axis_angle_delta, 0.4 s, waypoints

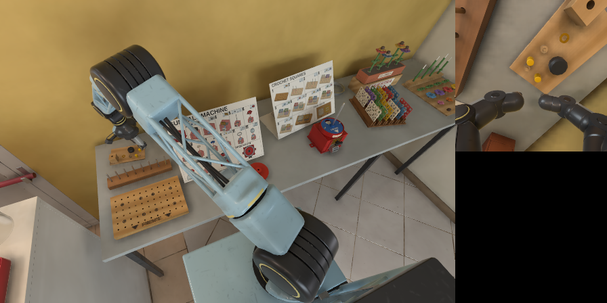R 813 320 73, 7 -12 -99, 87 49 0, 19, tips 0 -22 158, 30 124 157, 0 20 160, -30 122 160. Base. Camera 9 175 920, 56 -23 -80, -38 -93 0

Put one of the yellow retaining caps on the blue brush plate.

position: 0.7 1.0 -2.7; rotation: 0.52 -0.86 0.02 0.5; gripper: 1.8; thumb: 0.0 0.0 -0.1; index: 0.0 0.0 -0.1; middle: 0.0 0.0 0.0; ring: 0.0 0.4 -0.4
base: 0.0 0.0 0.0
